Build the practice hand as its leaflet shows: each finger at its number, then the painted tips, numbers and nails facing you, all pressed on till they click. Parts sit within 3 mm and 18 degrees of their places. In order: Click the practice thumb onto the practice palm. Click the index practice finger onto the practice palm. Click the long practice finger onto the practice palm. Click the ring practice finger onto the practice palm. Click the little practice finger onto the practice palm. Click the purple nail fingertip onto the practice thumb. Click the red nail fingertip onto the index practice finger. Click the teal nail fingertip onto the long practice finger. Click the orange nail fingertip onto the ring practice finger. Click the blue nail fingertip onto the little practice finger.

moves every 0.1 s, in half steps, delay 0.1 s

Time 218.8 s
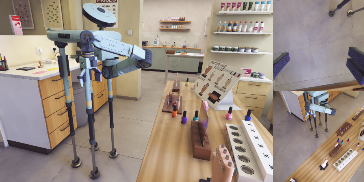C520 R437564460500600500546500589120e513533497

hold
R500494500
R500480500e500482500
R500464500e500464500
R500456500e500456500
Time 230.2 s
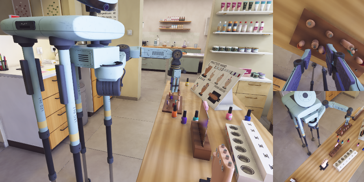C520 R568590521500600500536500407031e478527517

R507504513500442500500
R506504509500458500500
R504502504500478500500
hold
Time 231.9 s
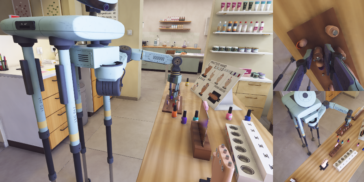C520 R569601523500600500574500432027e479529518

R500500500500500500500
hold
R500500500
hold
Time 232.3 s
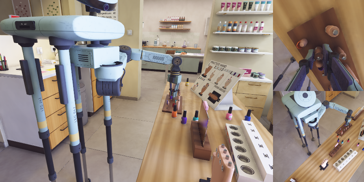C520 R569601523500600500574500432018e479529518

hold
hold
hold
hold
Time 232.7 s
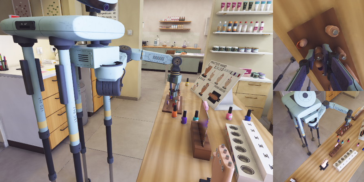C520 R569601523500600500574500433018e479529518

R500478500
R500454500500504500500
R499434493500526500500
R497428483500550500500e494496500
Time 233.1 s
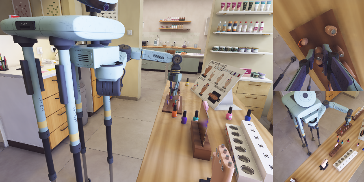C520 R569594523500600500572500430018e479526517

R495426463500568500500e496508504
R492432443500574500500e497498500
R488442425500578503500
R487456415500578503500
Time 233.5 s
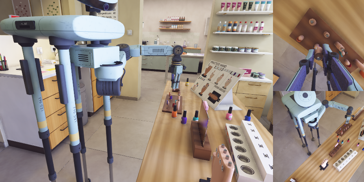C520 R568579514501600500529500404018e477525517

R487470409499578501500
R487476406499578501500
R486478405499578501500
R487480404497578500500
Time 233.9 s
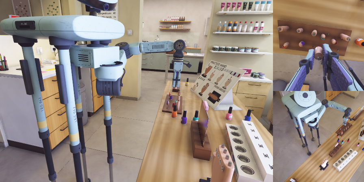C520 R565572494500600501471501404018e479524516

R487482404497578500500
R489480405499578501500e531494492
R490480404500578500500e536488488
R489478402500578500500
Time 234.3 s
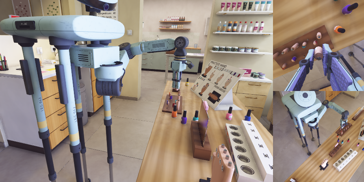C520 R563568474500600500423500436018e485523515

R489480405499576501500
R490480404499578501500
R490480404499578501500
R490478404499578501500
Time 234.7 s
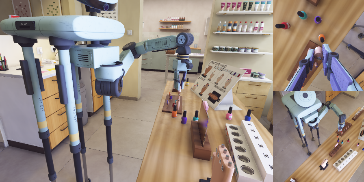C520 R560563453500600501401500488018e497524511

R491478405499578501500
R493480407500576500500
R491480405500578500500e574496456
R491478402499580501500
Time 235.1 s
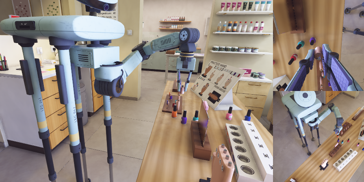C520 R559559433500600501411500545018e514524503

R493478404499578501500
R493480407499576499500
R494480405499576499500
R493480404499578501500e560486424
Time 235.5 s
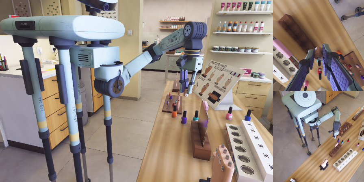C520 R557554412500600500450500587018e530524490

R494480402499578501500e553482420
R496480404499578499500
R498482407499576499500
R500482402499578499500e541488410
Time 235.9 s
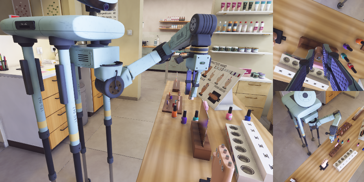C520 R556550392500600500505500600018e542522471

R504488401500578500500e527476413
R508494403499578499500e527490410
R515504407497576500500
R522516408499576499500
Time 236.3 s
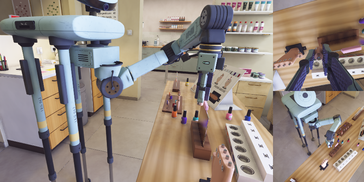C520 R558547371500600500560500580018e549521451

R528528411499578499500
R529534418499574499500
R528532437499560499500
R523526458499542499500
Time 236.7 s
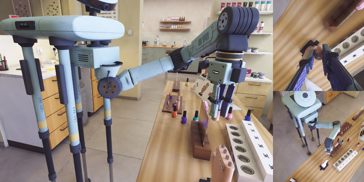C520 R563553352499600501593501537018e554527434

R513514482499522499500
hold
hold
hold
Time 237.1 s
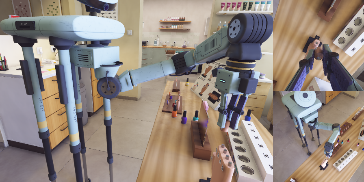C520 R566556349500600500597500523018e554528432

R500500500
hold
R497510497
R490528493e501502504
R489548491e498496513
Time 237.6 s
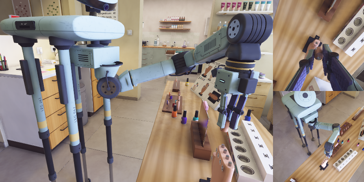C520 R565557348500600500597500524018e554529432

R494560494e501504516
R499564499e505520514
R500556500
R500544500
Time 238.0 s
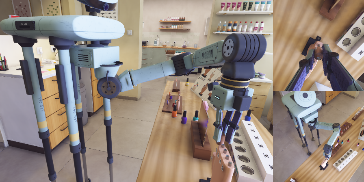C520 R564570347500600500597500524018e555532434

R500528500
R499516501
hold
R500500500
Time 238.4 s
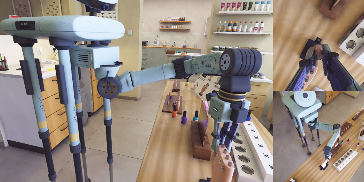C520 R564575347500600500597500524018e556534435

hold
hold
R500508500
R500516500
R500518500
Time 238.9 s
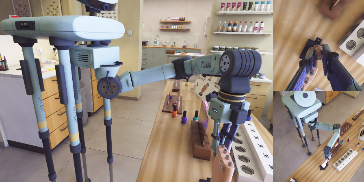C520 R564576347500600500597500524018e556535435

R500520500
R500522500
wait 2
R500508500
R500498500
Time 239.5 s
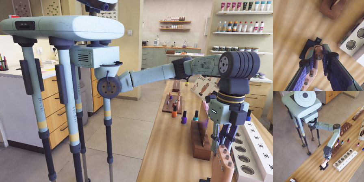C520 R564577347501600500597499524018e556535435

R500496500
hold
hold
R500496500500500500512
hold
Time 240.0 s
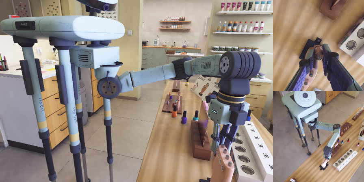C520 R564577347500600500597500524018e556535435

hold
hold
R500500500
hold
R500488500
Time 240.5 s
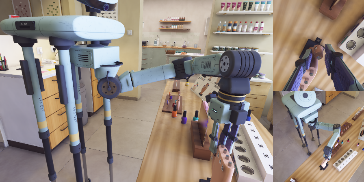C520 R564576347500600500597500524030e556534435

R500466500
R500446500
R499434501
R501424513500492500500
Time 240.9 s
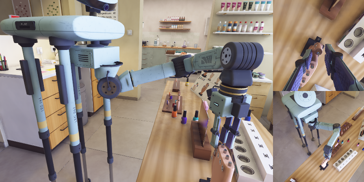C520 R564568347500600500597500524030e554529434

R501416533500478500500
R503424561500468500500
R505440585500464500500
R506458600501464501500
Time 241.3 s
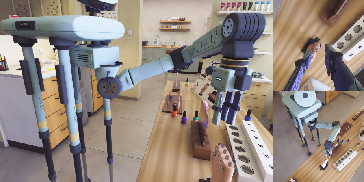C520 R564551356500600500592500540030e551521443

R504470608501464501500
R506482612501464501500e470490599
R507490613501464501500e466494600
R507498610501464501500e463502594
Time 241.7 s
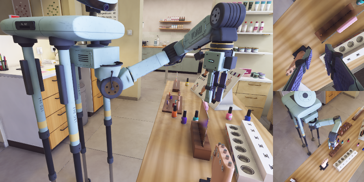C520 R565546380500600500578500563030e544519463

R510504610501464501500e461510591
R510510613501464501500e455514591
R510512610501464501500e452514583
R510516610501464501500e437502584
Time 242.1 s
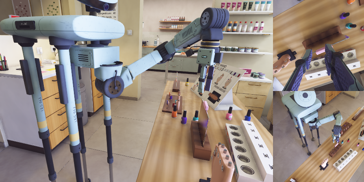C520 R567547403500600500558500581030e535522483

R511518609500464500500e425490578
R511520606500464500500e430498568
R513524608501464501500e438514563
R513526610501464501500e441522557
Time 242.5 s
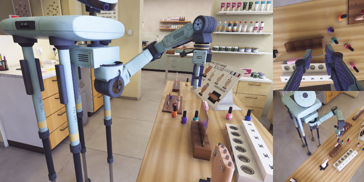C520 R569551427500600499534501594030e520523498

R511526606501464499500e440516550
R513528605501464499500e429494541
R513528605501464501500e430490534
R513530608501464501500e442504532
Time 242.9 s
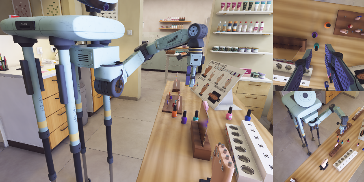C520 R571557450500600500508500600030e505524508

R513530605501466499500e453516529
R514532606501464499500e456520526
R514534606500464500500e464520521
R514536603500464500500
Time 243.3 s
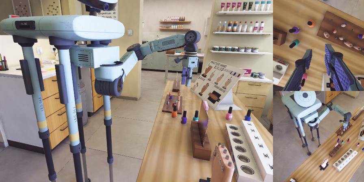C520 R574563473500600500481500598030e496528513

R516540602503464500500
R516542599503464500500
R517544601501464499500
R518544599501464499500
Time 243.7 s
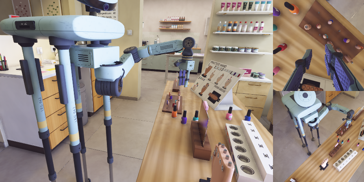C520 R577572495499600500456500590030e492533516

R517546601501464499500
R518544599501464499500
R517542598501466499500
R516538585501470499500
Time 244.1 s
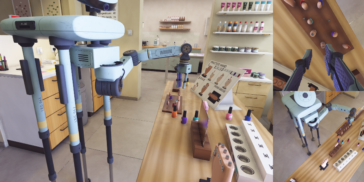C520 R580581516500600499434500575030e492538517

R512530567503476500500
R508518537503486500500
R504506516501494499500
R503500503
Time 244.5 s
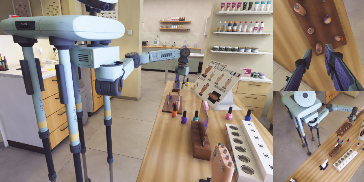C520 R582587529500600500423500564030e494540517

hold
hold
hold
R500512500
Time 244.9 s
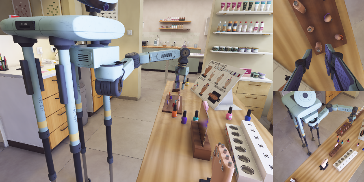C520 R582587529500600500423500564030e494540517

R500528500
R500542500
R500546500
R500542500
